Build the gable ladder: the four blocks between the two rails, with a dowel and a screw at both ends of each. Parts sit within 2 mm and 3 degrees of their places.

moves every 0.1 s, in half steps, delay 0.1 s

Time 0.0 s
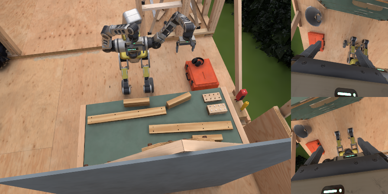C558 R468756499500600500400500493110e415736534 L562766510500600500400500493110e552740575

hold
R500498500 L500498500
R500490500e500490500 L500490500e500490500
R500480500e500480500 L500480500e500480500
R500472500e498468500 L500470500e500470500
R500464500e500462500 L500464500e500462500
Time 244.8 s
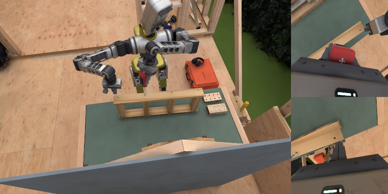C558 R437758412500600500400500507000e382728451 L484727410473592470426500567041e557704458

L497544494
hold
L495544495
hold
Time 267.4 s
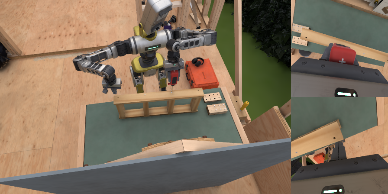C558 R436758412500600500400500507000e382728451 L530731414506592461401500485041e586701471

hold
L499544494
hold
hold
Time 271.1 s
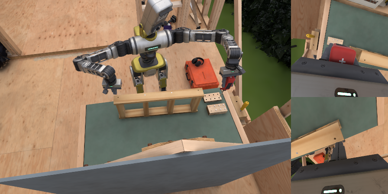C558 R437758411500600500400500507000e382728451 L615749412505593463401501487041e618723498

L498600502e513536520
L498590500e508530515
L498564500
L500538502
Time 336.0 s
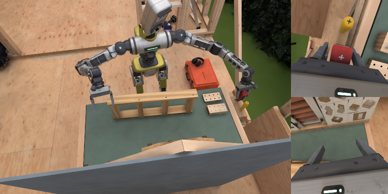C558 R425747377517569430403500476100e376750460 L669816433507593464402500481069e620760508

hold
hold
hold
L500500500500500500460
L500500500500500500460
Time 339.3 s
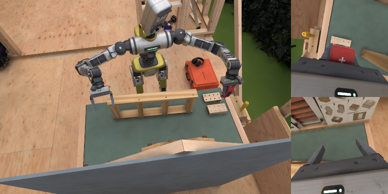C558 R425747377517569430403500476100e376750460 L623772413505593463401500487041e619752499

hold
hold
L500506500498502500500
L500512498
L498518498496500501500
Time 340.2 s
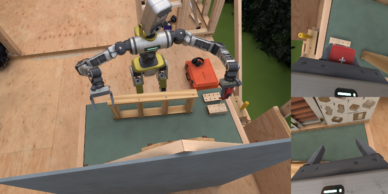C558 R425747377517569430403500476100e376750460 L623777412505592461401500487041e620754500

L500512502e503496508
R500500500 L500512500
hold
L500502500
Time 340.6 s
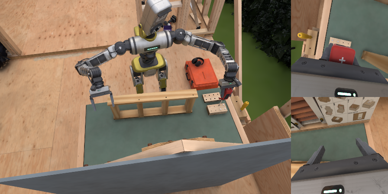C558 R425747377517569430403500476100e376750460 L623778412505591460401500488041e620754502

L500496500
L500486500
L500474500
L500454500
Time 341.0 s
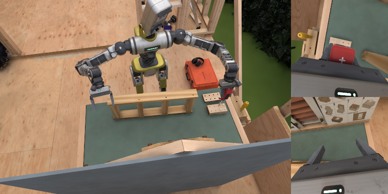C558 R425747377517569430403500476100e376750460 L623777412505592461401500488041e620754501

L500442500
L500446500
L500462500
L498478500
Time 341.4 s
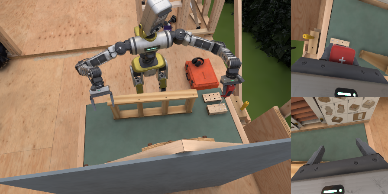C558 R425747377517569430403500476100e376750460 L623768412505592461401500487041e619750498

hold
hold
hold
L492492499498500498500
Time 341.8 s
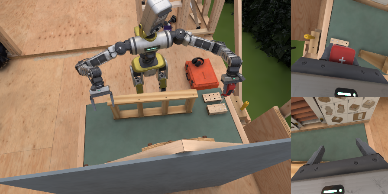C558 R425747377517569430403500476100e376750460 L623765412505592461401500488041e619750497

L482480499494500497500
L464462499487500494500
L447448499483500492500
L433436495481500491500
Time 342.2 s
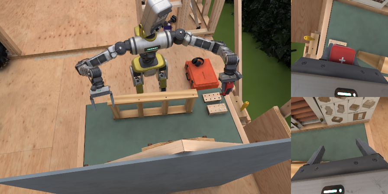C558 R425747377517569430403500476100e376750460 L617760412508589455401503487041e620749498

L426428490479500491500
L427422484483500494500
L430420477488500498500
L435418471492502499500
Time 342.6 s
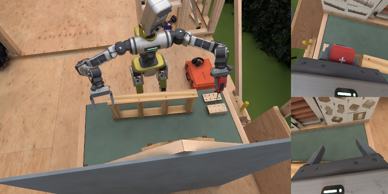C558 R425747377517569430403500476100e376750460 L602745410513581443401506486041e618747493

Re500498500 L437418468496502501500e469444440
L434420475503500504500e466422448
L429424484509500505500e464410459
L421432495515500506500e459404467
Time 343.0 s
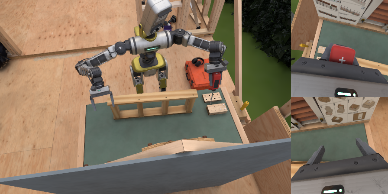C558 R425747377517569430403500476100e376749460 L588728404512581443401505487041e611735480

L418436503517500508500e454404476
L421444511519500509500e451412481
L430454516519500507500e452426487
L447468513515500504500e462448491
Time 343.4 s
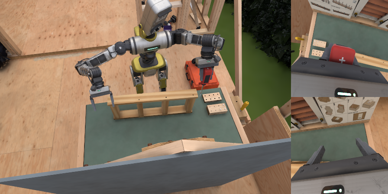C558 R425747377517569430403500476100e376749460 L572716405507589455401501487041e602716474

L467480509510500503500e475470495
L486490504e490486501
hold
hold
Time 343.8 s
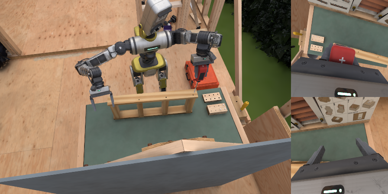C558 R425747377517569430403500476100e376749460 L565712406505592461401500487041e596707473

hold
hold
L498506502
L499516504e511504509
L499524504e516502516
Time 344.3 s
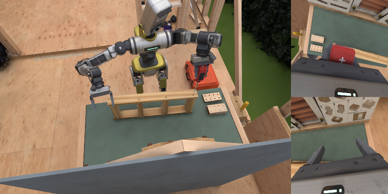C558 R425747377517569430403500476100e376749460 L565713406505592460401500487041e596708473

L499526504e517498520
L501526504e514500516
L500520502e512502512
L500516500e507502507
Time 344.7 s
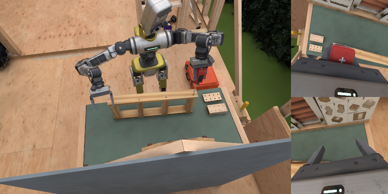C558 R425747377517569430403500476100e376749460 L566720407505592460401500487041e600708477

L498514500
hold
hold
L500498502
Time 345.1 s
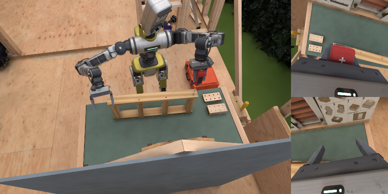C558 R425747377517569430403500476100e376749460 L565722407505592461401500487041e601709477

hold
hold
L500506500
L500516500
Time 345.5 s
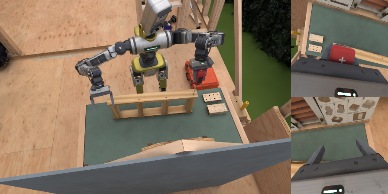C558 R425747377517569430403500476100e376749460 L565722407505592461401500487041e601709477

L500524502
L500526502
L498526500
L500534500
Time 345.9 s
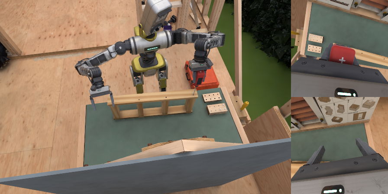C558 R425747377518569430403500476100e376749460 L565725407505591459401500487041e602711478

L502538498
L503542495506502501500
L503542494
hold
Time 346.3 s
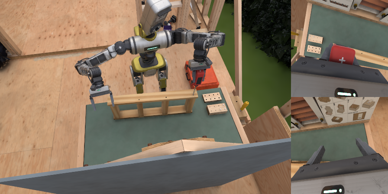C558 R425747377518569430403500476100e376749460 L565725408506590457401500487041e603712478

hold
L501542492
L501542494
L501542494
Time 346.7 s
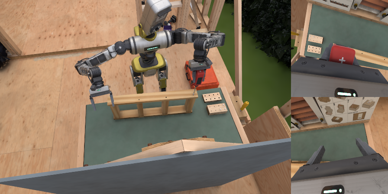C558 R425747377518569430403500476100e376749460 L565726408506590457401500487041e603712478

L501542494
L501542492
L501542492
L501542492
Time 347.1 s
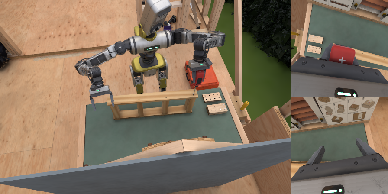C558 R425747377518569430403500476100e376749460 L565726408506590457401500487041e604712478

L501542494
L501542494
L501542494
L501542492
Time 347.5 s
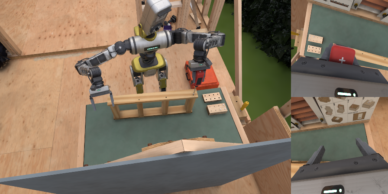C558 R425747377518569430403500476100e376749460 L565727408506590457401500487041e604712478

L501542492
hold
L501542494
L501542494
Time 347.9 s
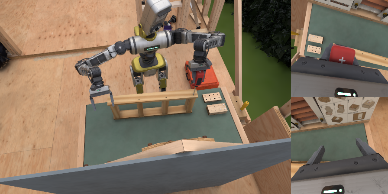C558 R425747377518569430403500476100e376749460 L565727408506590457401500486041e604712478

L501542494
hold
L501542492
hold
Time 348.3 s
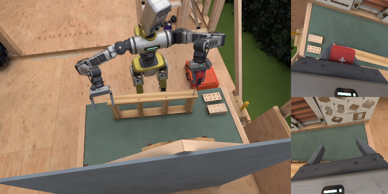C558 R425747377518569430403500476100e376749460 L565727408506590457401500486041e604713479

L501542494
L501542494
L501542494
hold
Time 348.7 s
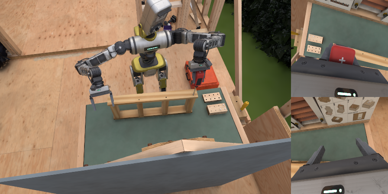C558 R425747377518569430403500476100e376749460 L565728408506590457401500486041e604713479

L501542492
hold
L499542494
L499542494
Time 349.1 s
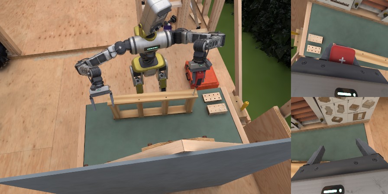C558 R425747377518569430403500476100e376749460 L565728408506590458401500486041e604713478

L501542494
L501542492
L501542492
hold
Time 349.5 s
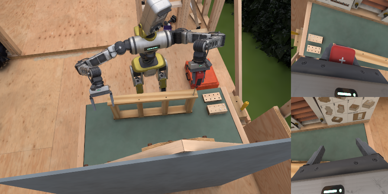C558 R425747377518569430403500476100e376749460 L565728408506590458401500486041e604713478

L501542494
L501544494
hold
hold
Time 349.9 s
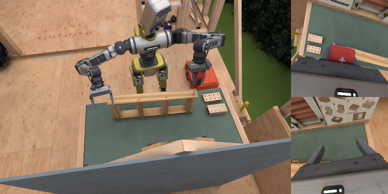C558 R425747377518569430403500476100e376749460 L565729408506590457401500486041e604713479

L501544492
hold
hold
L501544494
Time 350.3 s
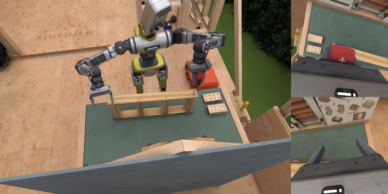C558 R425747377518569430403500476100e376749460 L565729408506590458401500486041e604714478

hold
hold
L501544492
hold
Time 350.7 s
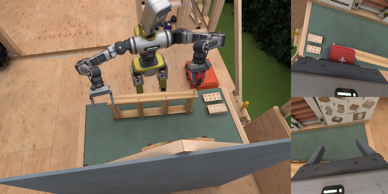C558 R425747377518569430403500476100e376749460 L565730408506590457401500486041e604714479

L501544492
hold
L501544494
hold
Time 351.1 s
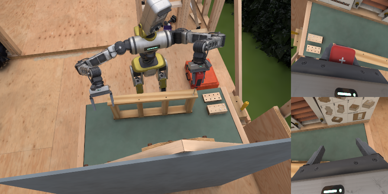C558 R425747377518569430403500476100e376749460 L565730408507590458401500486041e604714478

L501544494
L501544492
L499544492
hold
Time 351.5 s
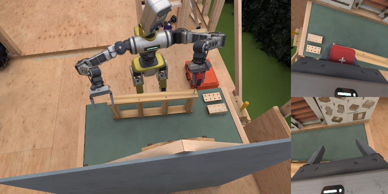C558 R425747377518569430403500476100e376749460 L565730408507590458401500485041e605714479

hold
L501544494
hold
hold
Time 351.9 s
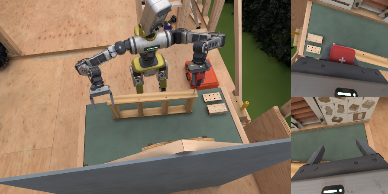C558 R425747377518569430403500476100e376749460 L565730408507590457401500485041e605714479

hold
hold
hold
hold
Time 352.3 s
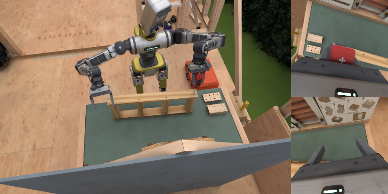C558 R425747377518569430403500476100e376749460 L565731408507590458401500485041e605714479

hold
hold
hold
hold
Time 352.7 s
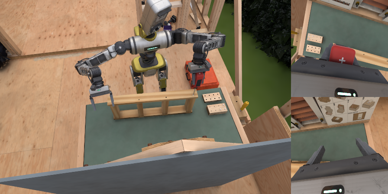C558 R425747377518569430403500476100e376749460 L565731408507590458401500485041e605714479

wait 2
L499524494
L499510494
L499484494
L504460497
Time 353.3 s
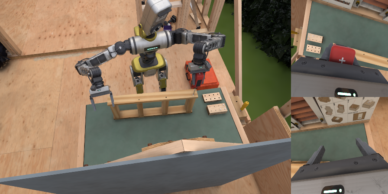C558 R425747377517569430403500476100e376749460 L565731407506591459401500486041e604714478

L520458499e495478507
L540474500
L572490496
L594498495
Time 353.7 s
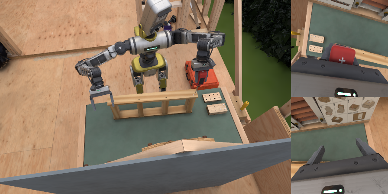C558 R425747377517569430403500476100e376749460 L570724407505592460401500488041e603711479

L608500495
L613500496
L613498496
L613500496e513502518
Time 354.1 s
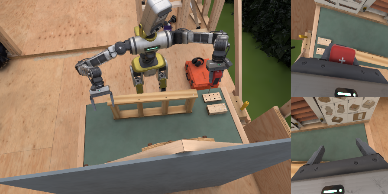C558 R425747377517569430403500476100e376749460 L591724406505592460401500488041e609715484

L610506495e508502513
L604516495e507506507
L586542496
L562568497
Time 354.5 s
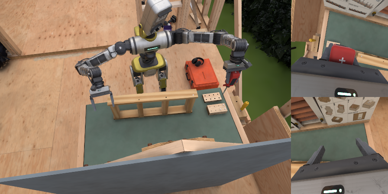C558 R425747377517569430403500476100e376749460 L617727404505592460401500488041e611717487

L534592499
L512604500
L500610500
L498610500e520542527
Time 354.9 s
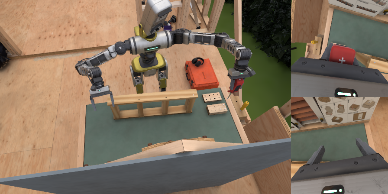C558 R425747377517569430403500476100e376749460 L624744404505592460401500488041e616725491

L498604502e515536524
L498590502e511532519
L498566502e506522513
Re500500500 L498540500
